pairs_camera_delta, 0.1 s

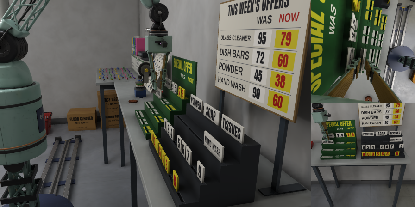R 13 -93 1263, 0 97 26, -98 6 -20, 20. Camera 1245, 0 -96 -26

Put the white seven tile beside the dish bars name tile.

position x=+2 y=-25 z=-20
